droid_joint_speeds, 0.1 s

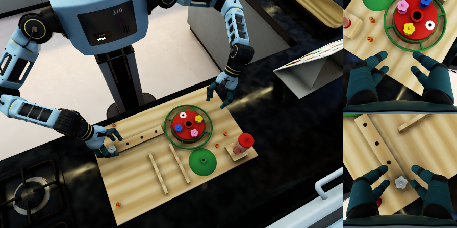R joints 35 56 -44 116 -110 70 -103, 467 -161 71, 25 41 -88, 85 -52 0, 47, tips 19 -32 131, 19 31 131, -19 31 131, -19 -32 131. L joints 20 77 -27 109 -85 64 -130, 466 307 94, 25 -43 -87, -86 -51 0, 50, tips 19 33 131, 19 -33 131, -19 -33 131, -19 33 131. Torso joints 795. Base. Camera 805 -78 880, -41 20 -89, 42 91 1

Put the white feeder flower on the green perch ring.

[-0.03, 0.05, 0.02, 0.03, 0.02, -0.02, -0.01, 0.58, 0.000, 0.000, 0.000, 0.000, 0.000, 0.000, 0.000, 0.000, 0.000, 0.000, 0.000, 0.000, 0.00, 0.01, 0.00, 0.01, 0.00, 0.00, 0.00, 0.55, 0.000, 0.000, 0.000, 0.000, 0.000, 0.000, 0.000, 0.000, 0.000, 0.000, 0.000, 0.000, 0.000, 0.000, 0.000, 0.00]
